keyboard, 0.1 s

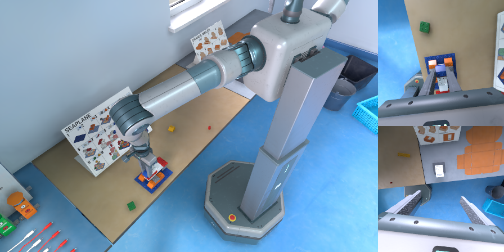R 509 618 1472, 0 100 0, 81 0 59, 128. L -205 1085 679, 0 100 0, -78 0 63, 31. Base. Camera 1168, 0 74 67, 100 0 0

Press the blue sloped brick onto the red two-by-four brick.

L> x10
